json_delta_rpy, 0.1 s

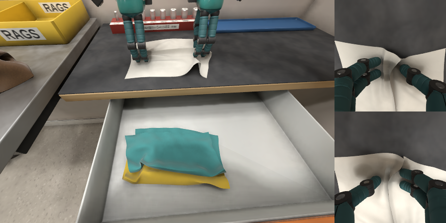R 520 -123 858, -2 -1 -100, -100 0 2, 30, tips 0 -24 146, 12 23 147, -12 23 147. L 506 45 858, -1 -1 -100, 100 -2 -1, 31, tips 0 25 146, 12 -23 147, -12 -23 147. Base. Head -4 56. Camera 179 -5 1029, 56 -4 -83, -7 -100 0

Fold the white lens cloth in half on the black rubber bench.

{"right": {"position": {"x": 0.0, "y": 0.0, "z": -1.6}, "grip": 0.25}, "left": {"position": {"x": 0.1, "y": 0.1, "z": -1.1}, "grip": 0.25}}
